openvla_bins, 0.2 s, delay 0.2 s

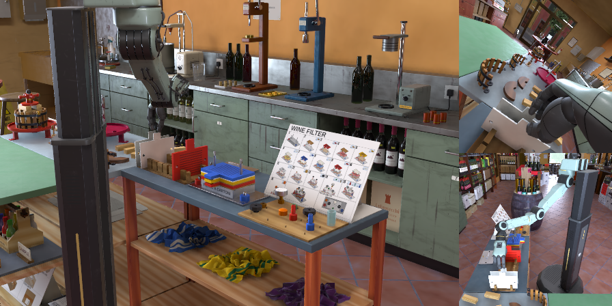R -332 -118 2627, -8 93 35, -67 -31 67, 16, tips 20 38 149, 31 74 150, 8 74 150, -13 48 80. Base. Camera 763, -1 -96 -27

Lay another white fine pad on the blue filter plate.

128 137 131 128 128 128 0 129 138 125 127 122 127 128 123 126 129 129 126 128 128 128
